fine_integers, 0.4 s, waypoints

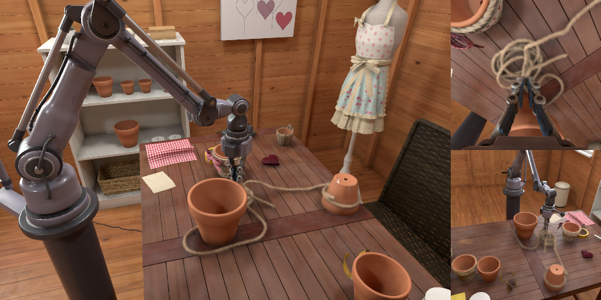R 381 -269 102, 0 -1 -100, 5 -100 1, 7. Camera -262 -607 638, 74 43 -51, 50 -86 0
38068,-26883,10201,31350,776,10,659

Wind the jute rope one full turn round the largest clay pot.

33277,-18343,10244,31066,4482,18,0
